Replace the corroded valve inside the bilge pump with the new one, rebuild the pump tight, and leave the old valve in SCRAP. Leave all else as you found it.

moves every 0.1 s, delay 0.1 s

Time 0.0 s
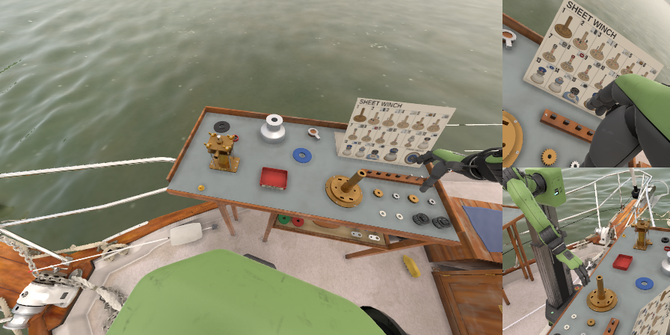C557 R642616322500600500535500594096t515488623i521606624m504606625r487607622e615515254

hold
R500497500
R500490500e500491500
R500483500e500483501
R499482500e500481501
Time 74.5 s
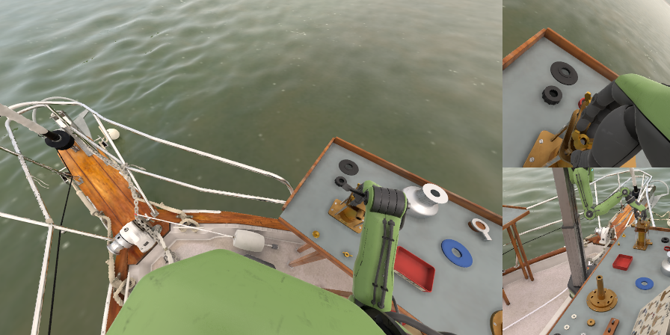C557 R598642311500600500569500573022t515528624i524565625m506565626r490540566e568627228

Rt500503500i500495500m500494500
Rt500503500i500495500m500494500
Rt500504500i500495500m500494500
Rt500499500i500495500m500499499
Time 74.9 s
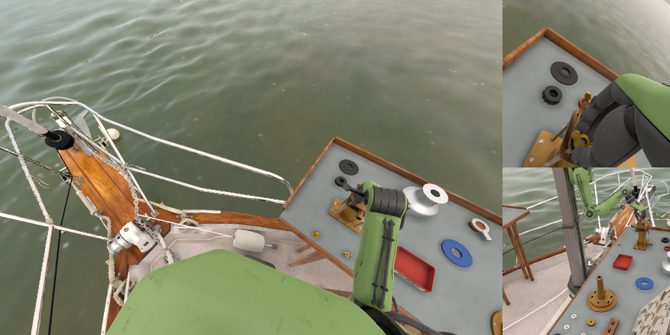C557 R598642311500600500569500573013t515531624i524560625m506558626r490540566e568627228

Ri500494500m500500499
Rt500505499i500498499m500497498
Rt501510497i499498498m500494498r500501498
R500499500t500508499m500495499r500500497
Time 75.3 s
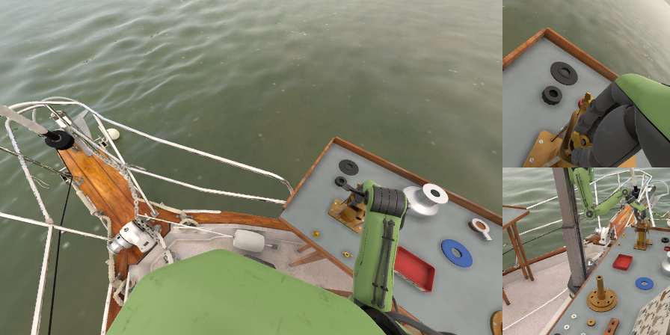C557 R598642311500600500569500573011t515530624i524556626m506557625r490540566e568627228

R500494500i499497499
R500487500500501500500t500507498i499496499m499495498r500500497
R499483497501503500500r500500497
R499484491501504500500
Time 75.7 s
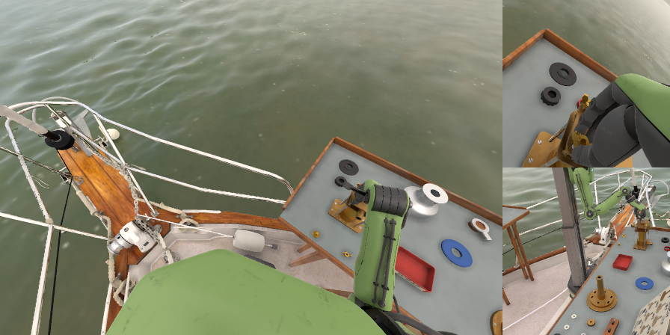C557 R598640311500600500569500572010t515531625i524557625m506556626r490540563e569627229

R497491481501504500500m500495498r500500497
R496500470500505499500
R496510459499506499500r500501498
R497518454499506499500
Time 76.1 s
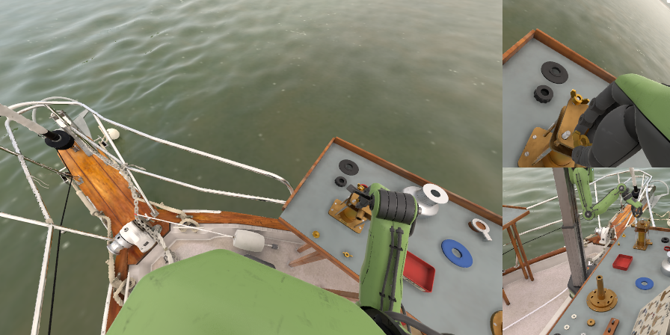C557 R597636303501600501574499568010t515531624i524557625m506556626r490540559e571626223

R500526456499505500500
R504533462500504500500t500508498r500501499
R509541473500502501500
R512547484
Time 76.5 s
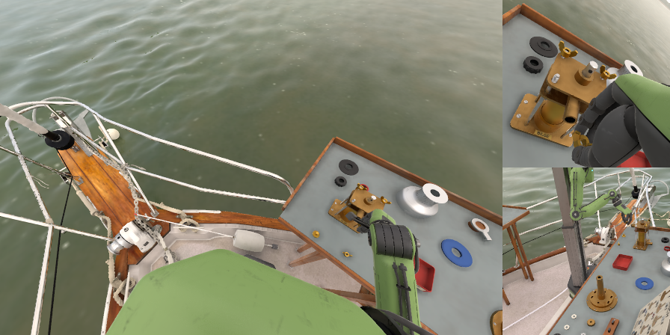C557 R597647285501600501579499562010t515531624i524557625m506556626r490541558e574621199

R512551496500498502500t500509498m500495497r499501499
R510552505501496502500t500510498m500494497
R504547512501493501500r500501499
R500540514500491499500t500511497
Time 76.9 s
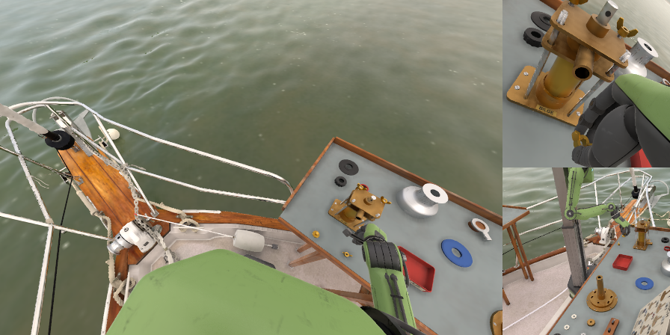C557 R602668282499600501577500564010t515531624i524557625m506556625r490543557e572620192

R498531511499492499500
R499524506499494499500
R500517502500496499500
R500512501
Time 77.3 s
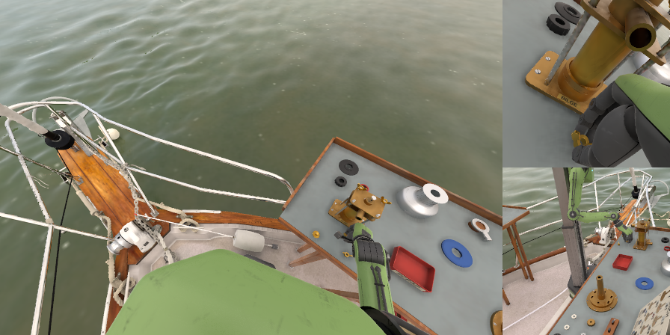C557 R602682286500600500570500572009t515532624i524557625m507556625r490543556e566624197

R500507500500499500500
hold
hold
hold
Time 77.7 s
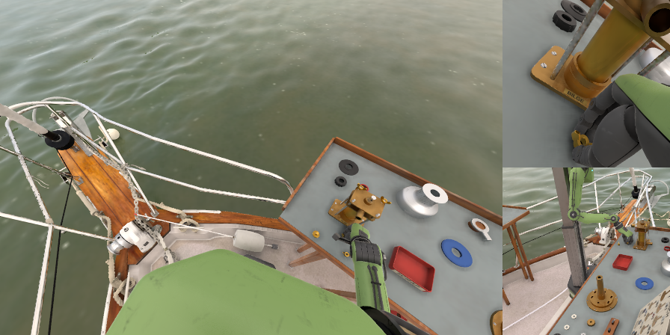C557 R602686287500600500568500573009t515532624i524557625m507556625r490543556e565625199

Rt500505499i500498500m500496499
Rt500501500i500501500m500500501
Rt500498500i500502500m500502500
Rt500497500i500503500m500503500
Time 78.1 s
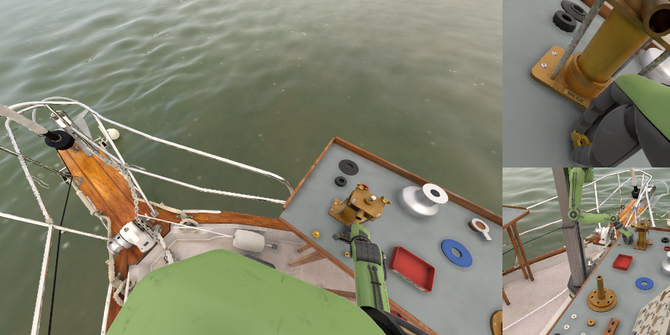C557 R602686287500600500568500573010t515531625i524557626m507556626r490543556e565625199

Rt500496500i500504500m500505500
Rt500492500i500510500m500512500r500499502
R500501499t500489500i500513500m500515500r500499505
Rt500488500i500513499m500515499r500499505
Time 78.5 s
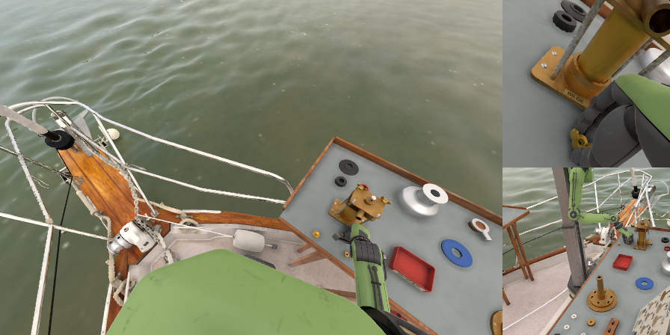C557 R602686287500600500568500573017t515529624i524562625m507561625r490543557e565624198

Rt500491500i500509499m499510499r500499506
Rt500494500i500504500m499503500r500499505
Ri500498501m500497501r500498504
Ri500496501m500495501r500499502
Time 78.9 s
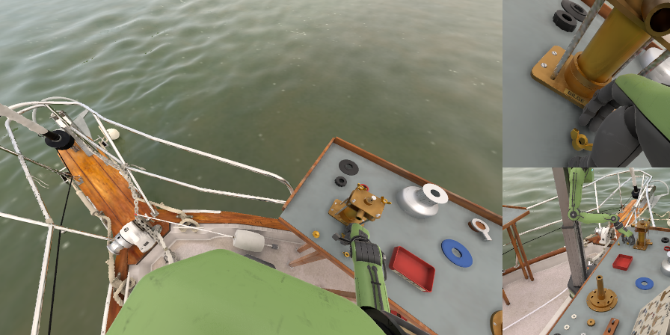C557 R601686287500600500568500573041t515519624i524575625m506576625r490541564e565625198

R500496499500501500500t501502500i500498500m500498500
R500488499500502500500t500505500i500497500m500497500
R501479499501503500500
R501475496502505500500t500504500
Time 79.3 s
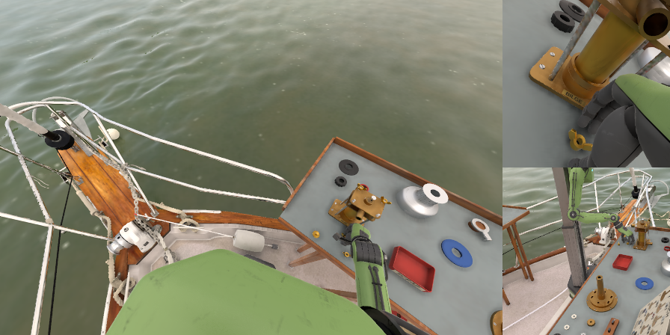C557 R602683287500600500569500573038t515519624i524572625m506572625r490540566e566624198

R501470492502506500500t500502500i500499500
R501463487501507500500t501506499i500496499m500497499r500500499
R501455488501507499500t500501500i500499500m500499500r500500501
R501449494500506497500t500504499i500498499m500498499r500500499
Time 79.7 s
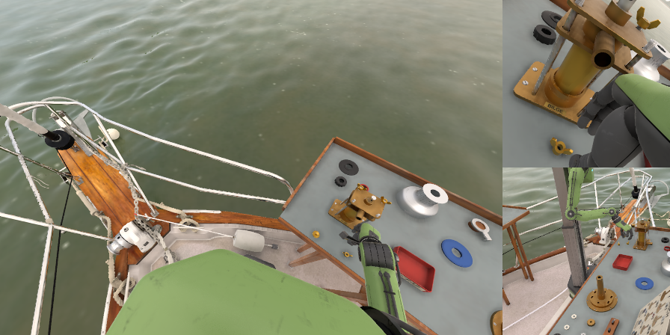C557 R602673284500600502574499568033t515522624i524570625m506570625r490540566e571620192

R502447504499504496500t500499501i500502501m500502501r500500501
R503448514499503495500i500502500m500502500
R503452525500502496500
R502457533501500498500
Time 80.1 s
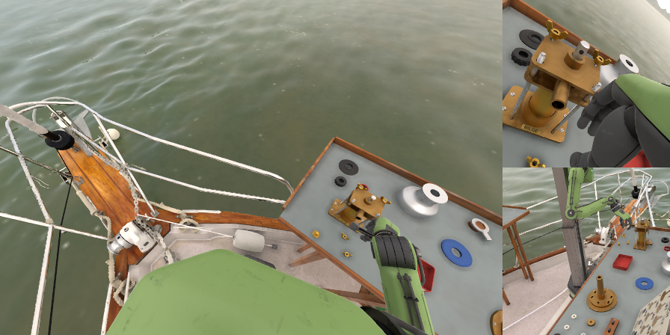C557 R603648284506600503579494561030t515524624i524569625m506569625r490540566e579617195

R501463539501498499500
R502469542501497500500
R505479546501496502500
R508491550500496503500
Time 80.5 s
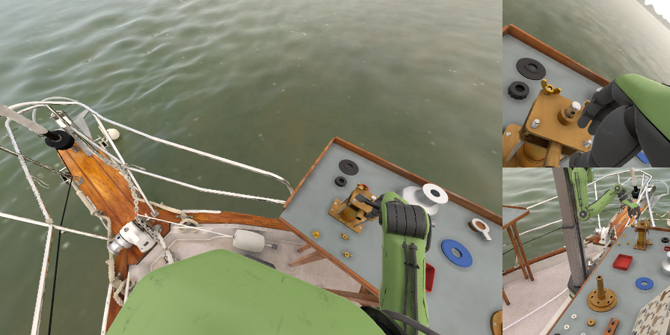C557 R604633297508600504578492562031t515524625i524570625m506570625r490540566e579623218

R509503549499495504500
R509512542498496504500
R507519529497496503500
R504523515498497502500
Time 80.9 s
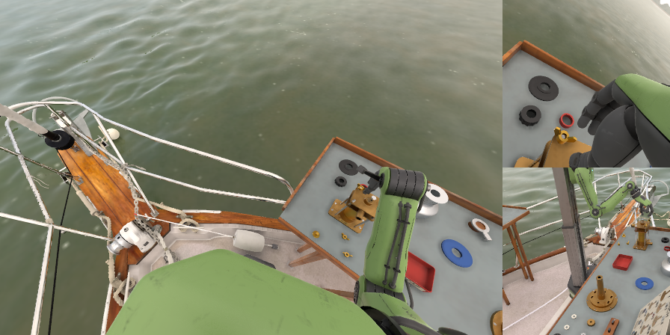C557 R607632320502600502574497567031t515524625i524570625m506570625r490540566e576622240

R501523505499498501500
R500519500500498500500
R500512499
R500505500
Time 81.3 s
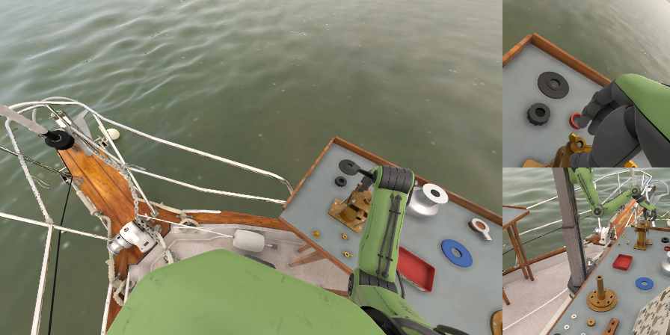C557 R608641324500600500572500570031t515524625i524570625m506570625r490540566e574623242

hold
hold
hold
Rt500506500i500496500m500496500
hold
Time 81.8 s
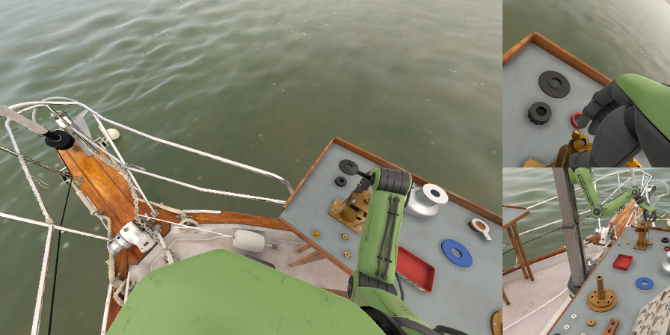C557 R608642324500600500571500570031t515524625i524570625m506570625r490540566e573623241

Rt500506500i500496500m500496500
Rt500505500i500496500m500496500
Rt500504500i500496500m500496500
Rt500505499i500496500m500496500
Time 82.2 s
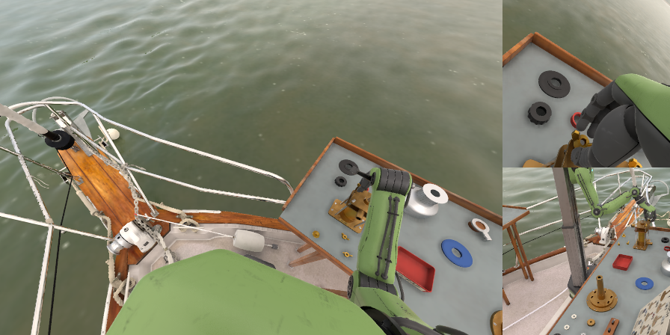C557 R608642324500600500571500570019t515531625i524565625m506565625r490540566e573623241

Rt500500499i500496500m500495500
Ri500496500m500496500
Ri500496500m500495500
Rt500499500i500496500m500495500
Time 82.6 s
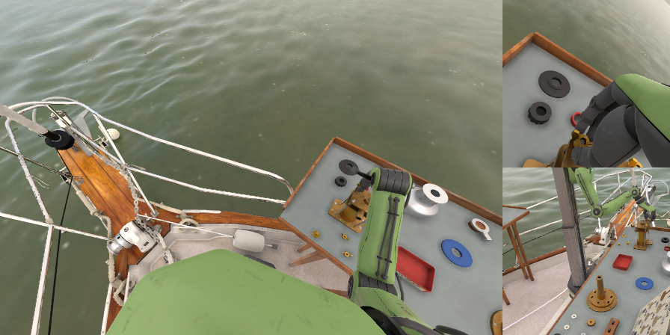C557 R608642324500600500571500570014t515531624i524560625m506559625r490540566e573623241

R500500500i500495500m500495500
Ri500495500m500498500
Ri500498500
Rt500505499i499499499m500498499r500500499
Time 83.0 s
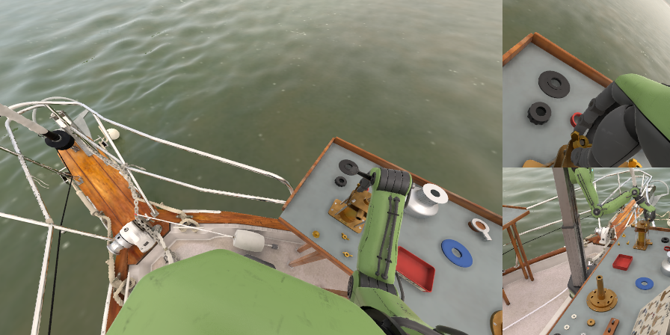C557 R609642324500600500571500570012t515529624i524556626m506556626r490540566e573623241

Rt500510498i499497498m500496498r500500497
Rt500508498i499498498
R499497500i499496499m500496498r500500497
R500491500500501500500r500500497
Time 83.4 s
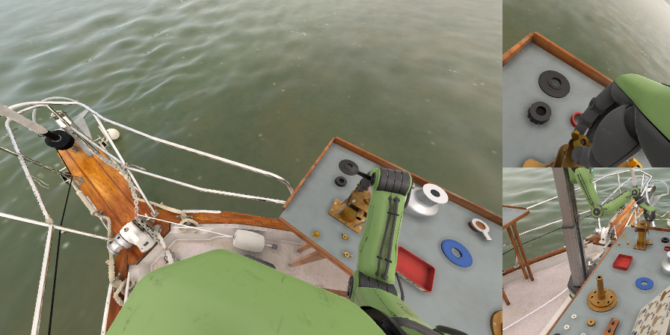C557 R608642324500600500571500570010t515531624i524557625m506556625r490540564e573623241

R498485500500500500500
R495482499500498499500r500500497
R488486496500496499500
R478495492500493499500t501508498r500501497
